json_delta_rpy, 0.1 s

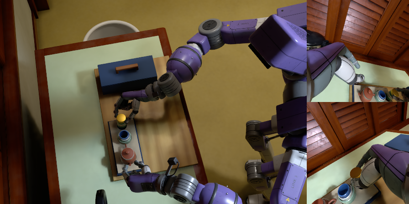R 688 90 894, 39 68 -62, 87 -50 0, 17, tips 15 24 124, 16 68 125, 6 44 63, -10 42 56. L 620 324 1012, 39 -72 -58, -88 -48 0, 10, tips 15 -29 125, 15 -65 125, 6 -43 74, -10 -40 66. Base. Camera 482 869 2438, 5 -48 -87, -100 -8 -2

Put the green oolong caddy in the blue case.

{"right": {"position": {"x": 1.3, "y": 0.1, "z": -2.2}, "rotation": {"roll": 0.5, "pitch": 0.9, "yaw": 0.0}, "grip": 0.02, "thumb": {"thumb_x": 2.2, "thumb_y": 1.4, "thumb_z": 0.7}, "ring": {"ring_x": 0.0, "ring_y": 1.9, "ring_z": -1.6}}}
